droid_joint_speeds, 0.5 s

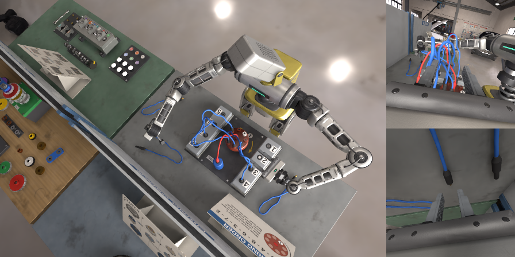R joints 66 37 -63 55 38 -93 99, 571 -444 66, 4 -51 -86, 100 8 0, 29. L joints 97 78 -112 111 7 62 -108, 364 170 300, -5 -100 5, -100 5 0, 51. Torso joints 465. Base. Camera 671 304 1539, -17 -34 -92, -64 75 -16

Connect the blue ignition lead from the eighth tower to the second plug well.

[-0.06, -0.04, 0.00, -0.09, -0.03, 0.10, 0.01, 0.74, 0.00, 0.00, 0.00, 0.00, 0.00, 0.00, 0.00, 0.54, 0.000, 0.000, 0.000, 0.000]
